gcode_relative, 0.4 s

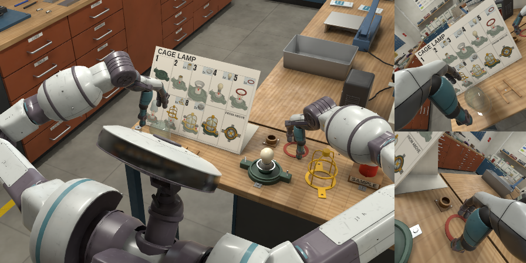R 874 -110 20, 0 0 -100, 87 50 0, 74, tips 21 10 153, 34 104 155, 9 105 154. L 677 358 145, 1 0 -100, -100 1 -1, 103, tips 21 4 154, 34 -119 155, 9 -119 154. Base. Camera -391 -361 1021, 71 36 -60, 45 -89 -1

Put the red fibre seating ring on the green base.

T1 G91 G1 X0.0 Y0.0 Z0.0 A0.0 B0.0 C0.0 S49.9
T1 M100 (thumb) 0.8 0.7 0.2
T1 M100 (index) 0.1 -0.5 0.1
T1 M100 (middle) 0.0 1.0 0.5
